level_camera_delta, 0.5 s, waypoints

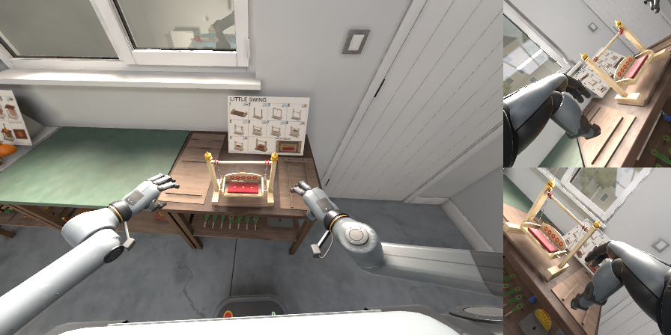R 167 505 294, -12 88 46, -30 -47 83, 80, tips 17 -1 124, 28 95 125, 6 95 125, -13 40 67. L -294 503 328, 19 81 56, -49 57 -66, 60, tips 16 -9 124, 27 -85 125, 6 -85 125, -16 -85 121. Base. Camera 1416, 0 74 67, 100 0 0

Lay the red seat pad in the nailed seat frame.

R509500500500498499501t500500500i500500500m500499500r500500500 L496499500500500500501t500500500i500500500m500500500r500500500 B500500500
